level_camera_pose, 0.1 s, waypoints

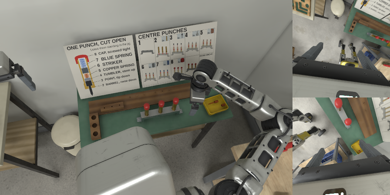R 188 771 390, 0 100 0, 14 0 99, 110. L -367 484 270, 0 100 0, 95 0 31, 110. Base. Camera 1024, 0 89 46, 100 0 0
R547693348500600500514500599110 L408621317500600500595500531110 B500500500

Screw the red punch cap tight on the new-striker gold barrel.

done
